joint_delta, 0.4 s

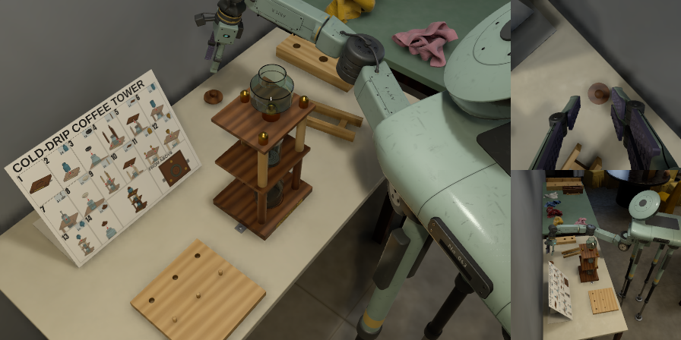R joints 17 94 -79 52 -82 87 -35, 911 179 157, 9 29 -95, 95 -32 -1, 43. Torso joints 613. Base. Camera -215 581 1156, 56 -27 -78, -43 -91 0

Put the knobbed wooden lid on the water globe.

R500438467501468432499499 B500500500
